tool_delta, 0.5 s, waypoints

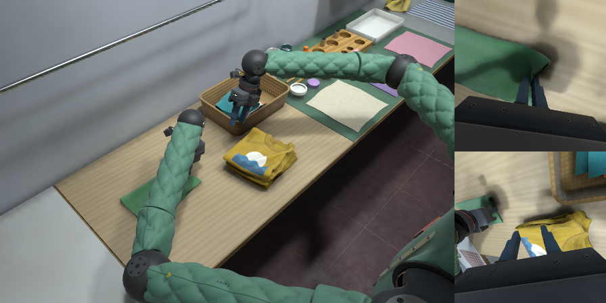R 50 876 1009, -24 94 -24, 66 34 67, 43. L -125 1010 889, -13 98 -13, 69 18 70, 8. Base. Camera 1027, 1 71 70, 100 -2 0

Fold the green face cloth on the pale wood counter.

R500501500500500500501 L500497502515500500499 B500500500
